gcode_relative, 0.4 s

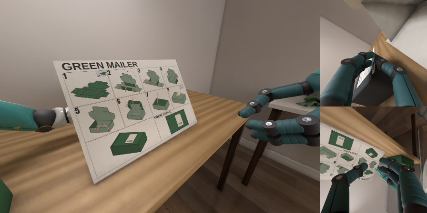R 396 -126 172, 14 80 -58, -98 5 -17, 26, tips 0 -22 146, 12 21 147, -12 21 147. L 632 258 82, 73 -68 -3, -35 -34 -87, 0, tips 0 6 145, 12 -6 146, -12 -10 147. Base. Head 8 23. Camera 200 13 271, 91 13 -39, 14 -99 0

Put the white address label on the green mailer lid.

T2 G91 G1 X-2.4 Y-1.2 Z23.5 A0.0 B0.0 C0.0 S0.3
T2 M100 (middle) 0.0 1.0 -1.2
